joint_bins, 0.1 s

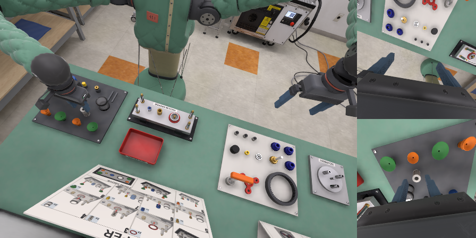R joints 97 49 -86 110 -83 97 -110, 727 -207 68, 0 0 -100, -16 -99 0, 44. L joints -17 126 24 97 124 -89 20, 688 532 273, 0 0 -100, 0 -100 0, 110. Torso joints 480. Base. Camera 1011 140 678, -45 6 -89, -14 98 13

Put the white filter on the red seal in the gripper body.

128 128 128 128 128 128 128 93 128 128 128 128 128 128 128 255 128 128 128 128
